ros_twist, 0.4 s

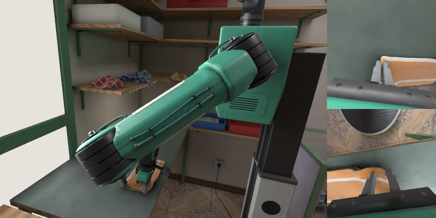R 379 142 826, 6 -17 -98, -2 99 -17, 27. L 485 155 826, -23 -22 -95, 3 -97 22, 5. Base. Camera 127 768 1387, 28 -92 -28, -95 -31 5

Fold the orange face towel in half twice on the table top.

right_twist: {linear: {x: 0.000, y: -0.011, z: 0.000}, angular: {x: 0.09, y: -0.01, z: 0.02}}
right_gripper: {position: 0.017}
left_twist: {linear: {x: 0.000, y: -0.001, z: 0.000}, angular: {x: 0.00, y: 0.00, z: 0.00}}
left_gripper: {position: 0.005}
cmd_vel: {linear: {x: 0.000, y: 0.000}, angular: {z: 0.000}}
